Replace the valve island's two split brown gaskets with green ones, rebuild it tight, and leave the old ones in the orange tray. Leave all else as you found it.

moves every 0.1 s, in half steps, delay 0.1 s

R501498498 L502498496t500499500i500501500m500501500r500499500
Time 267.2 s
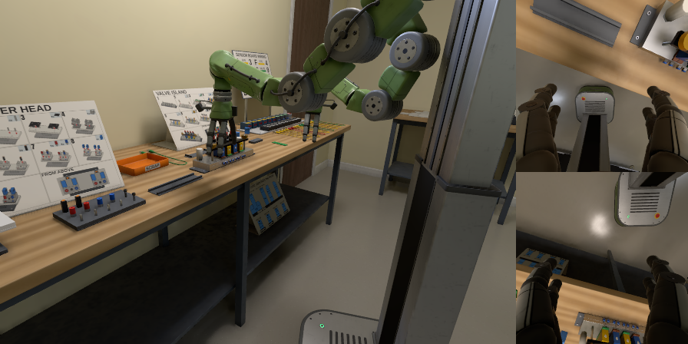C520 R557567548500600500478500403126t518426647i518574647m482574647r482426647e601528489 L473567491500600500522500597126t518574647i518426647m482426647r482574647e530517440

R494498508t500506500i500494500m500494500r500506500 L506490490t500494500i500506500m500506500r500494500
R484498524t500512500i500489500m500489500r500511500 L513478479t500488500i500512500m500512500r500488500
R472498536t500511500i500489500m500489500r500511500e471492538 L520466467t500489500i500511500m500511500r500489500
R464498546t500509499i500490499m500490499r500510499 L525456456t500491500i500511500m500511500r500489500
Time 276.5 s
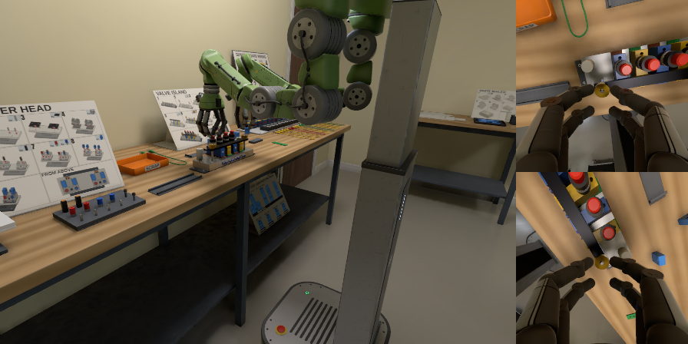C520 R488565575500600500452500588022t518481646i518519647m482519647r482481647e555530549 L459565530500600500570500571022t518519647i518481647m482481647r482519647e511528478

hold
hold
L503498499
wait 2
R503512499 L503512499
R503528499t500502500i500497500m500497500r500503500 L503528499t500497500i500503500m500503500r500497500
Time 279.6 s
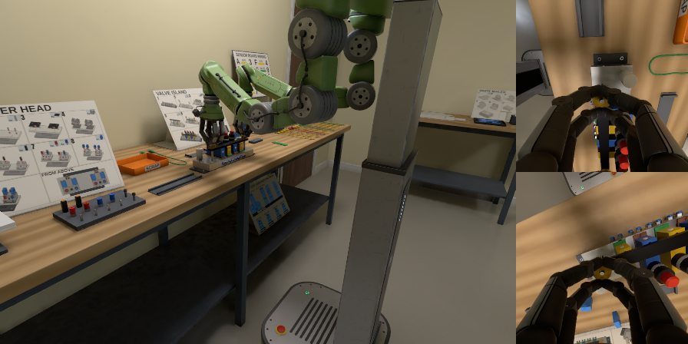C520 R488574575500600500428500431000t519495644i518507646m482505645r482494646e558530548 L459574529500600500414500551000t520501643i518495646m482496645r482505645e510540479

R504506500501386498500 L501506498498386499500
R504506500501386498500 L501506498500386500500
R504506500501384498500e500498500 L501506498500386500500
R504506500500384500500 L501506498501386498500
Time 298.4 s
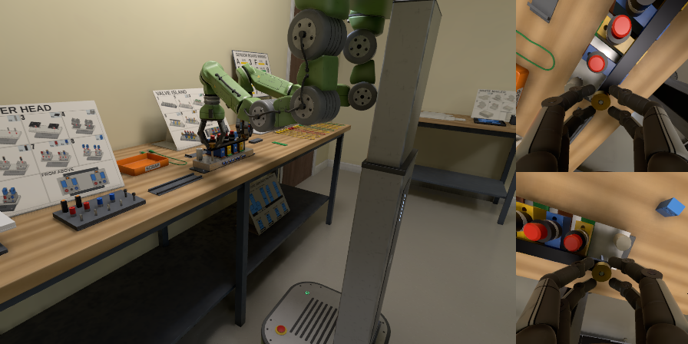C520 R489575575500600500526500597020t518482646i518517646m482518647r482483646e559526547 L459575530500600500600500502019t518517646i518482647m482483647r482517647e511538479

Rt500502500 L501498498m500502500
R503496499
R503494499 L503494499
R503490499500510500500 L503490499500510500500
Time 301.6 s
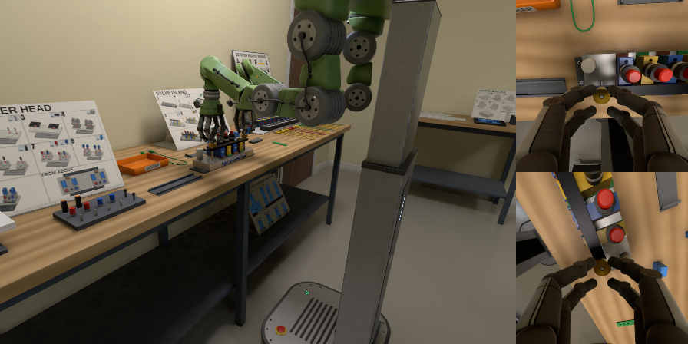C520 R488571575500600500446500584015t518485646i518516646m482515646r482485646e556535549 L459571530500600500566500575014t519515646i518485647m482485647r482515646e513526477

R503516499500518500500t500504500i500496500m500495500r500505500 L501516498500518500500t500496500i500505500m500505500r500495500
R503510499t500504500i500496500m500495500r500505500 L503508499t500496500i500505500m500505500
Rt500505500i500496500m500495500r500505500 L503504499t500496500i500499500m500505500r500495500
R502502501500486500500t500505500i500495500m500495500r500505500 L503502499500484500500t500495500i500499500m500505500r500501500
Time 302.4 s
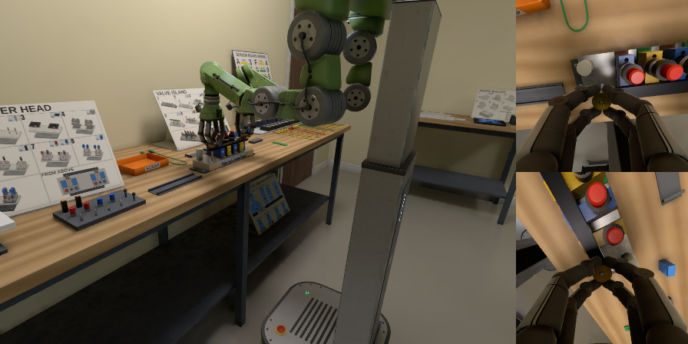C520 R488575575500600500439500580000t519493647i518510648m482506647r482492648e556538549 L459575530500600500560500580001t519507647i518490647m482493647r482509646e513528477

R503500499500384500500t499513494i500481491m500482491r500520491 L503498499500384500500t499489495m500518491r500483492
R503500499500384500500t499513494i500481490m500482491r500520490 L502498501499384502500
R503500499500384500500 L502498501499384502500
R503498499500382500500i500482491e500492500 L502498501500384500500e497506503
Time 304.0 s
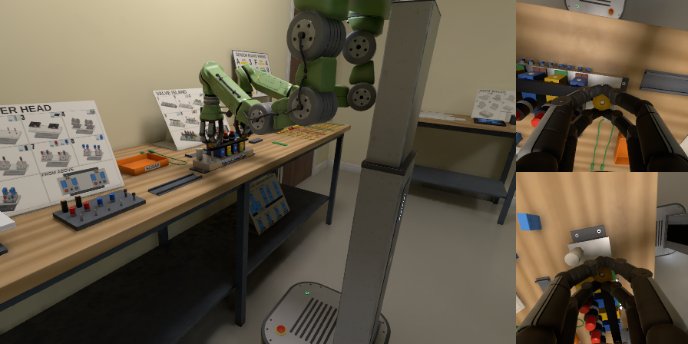C520 R488575575500600500581500441000t520499645i518507647m482503646r482495647e559527547 L459575530500600500465500406000t519506646i518494646m482496646r482504645e510540479

R504498502500384500500e497502503 L503498499500384500500
R504498502500384500500e497500501 L504498500500384500500
R504498502500384500500e497502501 L504498500500384500500
R504498502500386500500e497502501 L504498500500386500500
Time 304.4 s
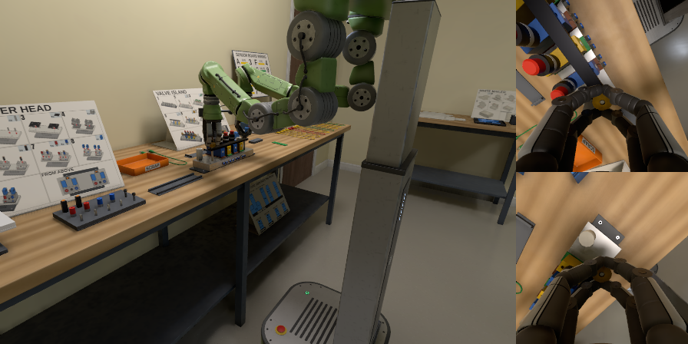C520 R488575575500600500597500523000t520499645i518507647m482502646r482495647e559527547 L459575530500600500549500413000t519505646i518494646m482496646r482504645e510540479

R504498502499384502500 L504498500500384500500
R503498499499394502500e499502502 L504498500500396500500
R503498499500416500500 L504498500500416500500
R503498499500446500500 L504498500502444501500
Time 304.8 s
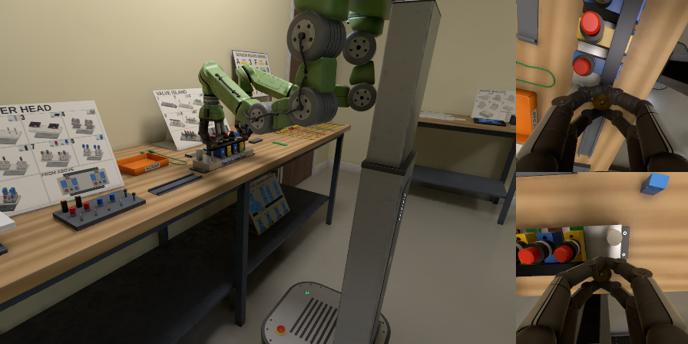C520 R488575575500600500548500588000t520499645i518507647m482502646r482495647e559527547 L459575529500600500597499477000t519505646i518494646m482496646r482504645e510540479

R503498499500476500500
R503498499500494500500t498505497i500488494m500490495r500513494 L504498500500494500500
Ri500487494m500489495r500514494
Rm500490495
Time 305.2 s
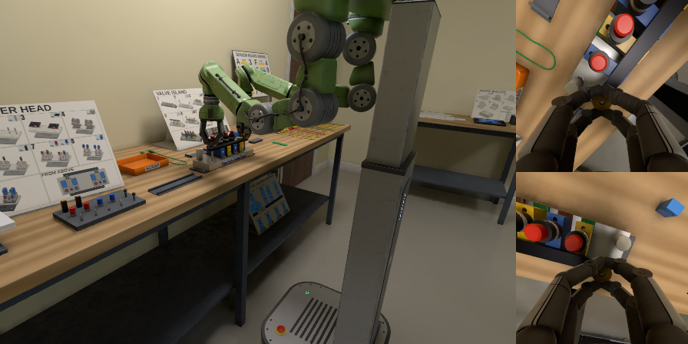C520 R488575575501600500525500597000t520499645i518507647m482502646r482495647e559526547 L459575529500600500600500503000t519505646i518494646m482496646r482504645e510540479

Rt499504498i500489495m500492496r500512495 Lt499492496i500513493m500514493r500488494
Rt499497499i500497497m500500498r500503497 L504496502t499500499i500504497m500504497r500497498
Rt499489501i500506499m500510500r500493499 Lt499508501i500494500m500492500r500508501
Rt499487501i500508500m500513501r500490500 Lt499510501i500490501m500489500r500511501
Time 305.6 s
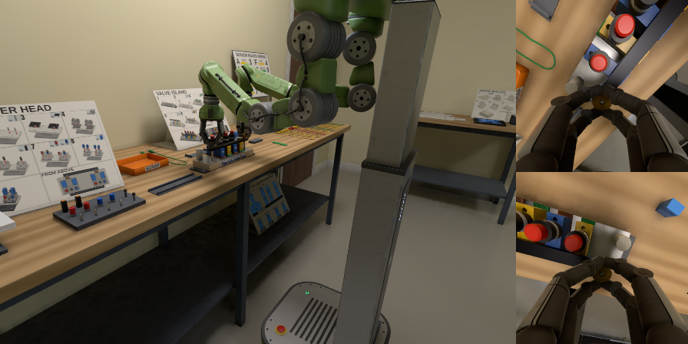C520 R488575575501600500526500597000t520496645i518508646m482504646r482494647e559526547 L459575529500600500600500503000t519507646i518493646m482495646r482506645e510540479

Rt498488502i500509501m500513502r500489501 Lt499510501i500490501m500488501r500512502
Rt499492501i500507501m500510501r500493500 L503498499t500505500i500492501m500491501r500509501
R502498501t499498500i500502500m500503500r500498500 Lt500501500i500497500m500496500r500503500
Rt500501500m500499500 Li500501500m500501500
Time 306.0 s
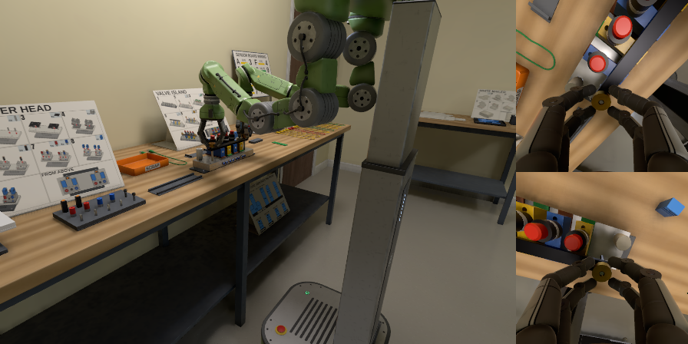C520 R489575575501600500526500597019t518482647i518517647m482518647r482483647e559526547 L459574530500600500600500502018t518517647i518483647m482482647r482518647e510540479

Rr500501500e497508501 Lt500499500r500498500
Ri500499500 Li500501500
R503496499 L503496499
L503494499
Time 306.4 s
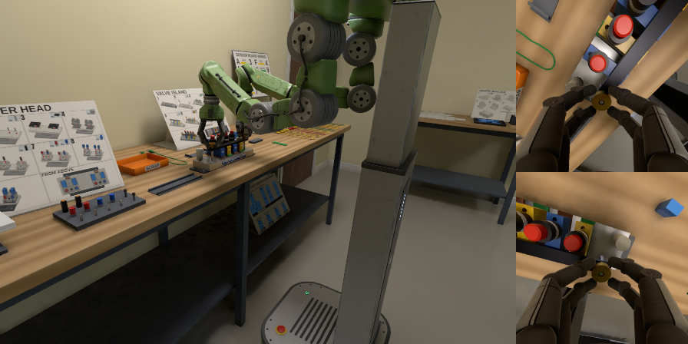C520 R488574575500600500526500597017t518484647i518517647m482516647r482484647e559527548 L459574530500600500600500502016t518516647i518484647m482484647r482516647e510540479

R503492499500510500500 L503490499500512500500
R503484499500528500500 L503484499500530500500
R501478498500558500500 L501480498500558500500
R501480498500592500500 L501480498500590500500
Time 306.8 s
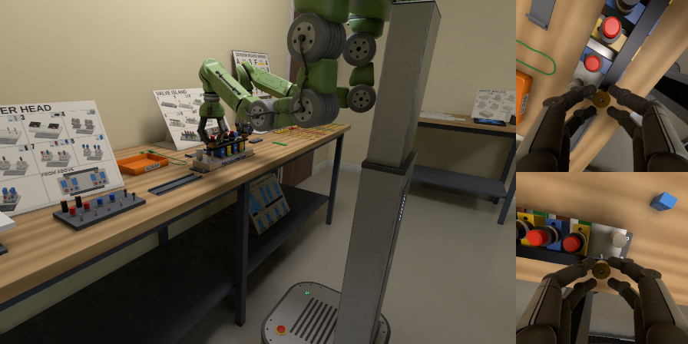C520 R489572575500600500540500592017t518484647i518516647m482516647r482484647e559527548 L459572530500600500599500486016t518516647i518484647m482484647r482516647e510537479

R503484499502612501500 L503484499500610500500
R503492499502618501500 L503490499500618500500
R503498499500618500500 L503496499500620500500
R501500498500618500500 L501500498500618500500
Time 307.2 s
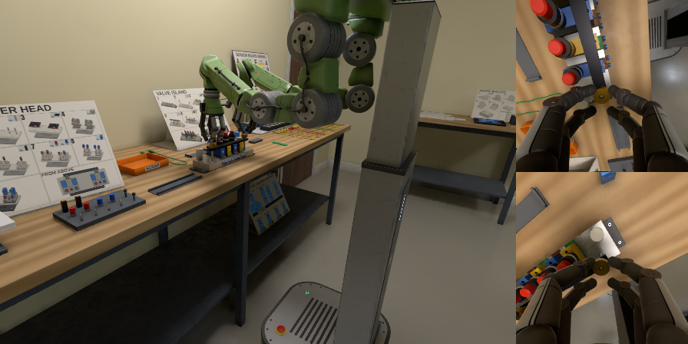C520 R489570575500600500594500533017t518484647i518516647m482516647r482484647e558530548 L459569530500600500558500418016t518516647i518484647m482484647r482516647e511532478

R501500498500618500500 L500500500500618500500e504468495
R501498498500618500500 L503500499500618500500
R503498499500618500500 L503498499502618501500e501490498
R503500499500618500500 L503498499500618500500e497506501
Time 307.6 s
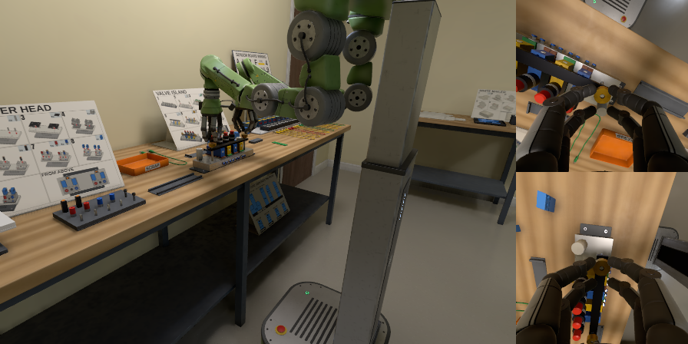C520 R488570575500600500591500458017t518484647i518516647m482516647r482484647e556534549 L459570530500600500485500401016t518516647i518484647m482484647r482516647e512526477

R500498500500618500500 L501498498500618500500e496504505
R500498500498618499500 L501498498500618500500
R503500499498618499500 L503500499500618500500
R503498497500618500500 L503498499500618500500
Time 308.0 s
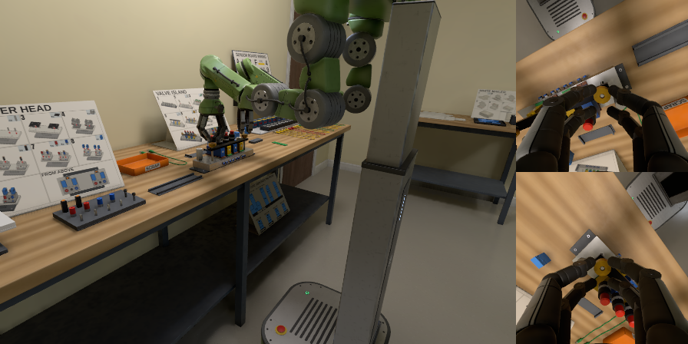C520 R488570575500600500515500401017t518484647i518516647m482516647r482484647e555535549 L459570530500600500409500459016t518516647i518484647m482484647r482516647e512526477

R503498499500618500500e508470497 L503498499500618500500e496512505
R503498499500618500500e510460498 L501498498500618500500e493526506
R501498498500620500500e505474498 L503500499502618501500e496516505
R501500498500620500500e500492500 L503500499500620500500e500508500
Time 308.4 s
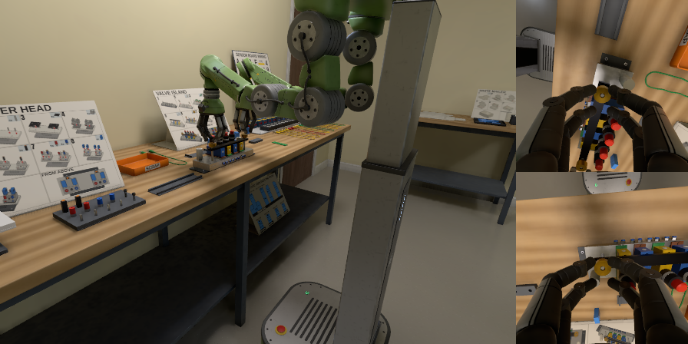C520 R489570575500600500433500426017t518484647i518516647m482516647r482484647e557530548 L459570530500600500410501544016t518516647i518484647m482484647r482516647e512526477

R503500499500620500500e500500500 L501498498500620500500e498506504
R503498499500620500500e499500502 L501496498500620500500e497504503
R503498499500620500500e497500501 L501498498502618501500e497504501
R503498499500620500500e497500501 L503500499502618501500e498504499
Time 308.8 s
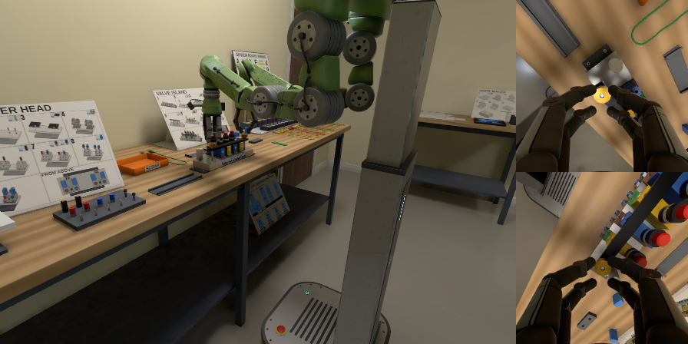C520 R488570575500600500400500505017t518484647i518516647m482516647r482484647e557529548 L459569530500600500478500597016t518516647i518484647m482484647r482516647e512528477

R503500499500618500500 L503500499500618500500
R503504499502618501500e493518501 L503502499500620500500
R500510500502602501500t500506500i500495500m500494500r500505500e497514501 L503510499500604500500t500495500i500505500m500505500r500495500e501496498
R501516498500574500500 L501518498500574500500
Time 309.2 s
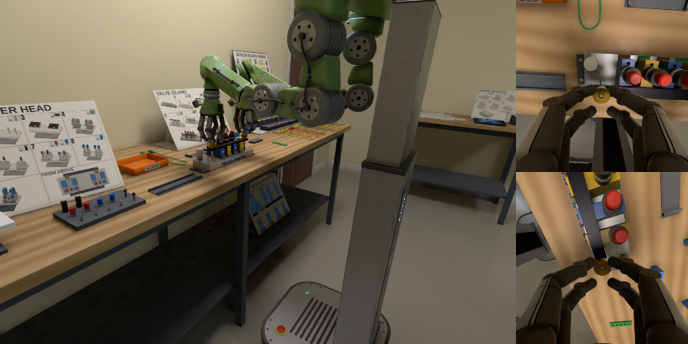C520 R489570575500600500439500579016t518484647i518516647m482516647r482484647e557531548 L459570530500600500560500580016t518516647i518484647m482484647r482516647e512526477

R503518499500546500500t500506500i500495500m500494500r500505500 L501520498500544500500t500495500i500505500m500505500r500495500
R503514499t500506500i500495500m500494500r500505500 L501514498502518501500t500495500i500505500m500505500r500495500
R503510499500504500500t500506500i500495500m500494500r500505500 L503510499t500495500i500505500m500505500r500495500
R503508499i500495500r500505500 L503506499500500500500t500495500i500505500m500506500r500494500
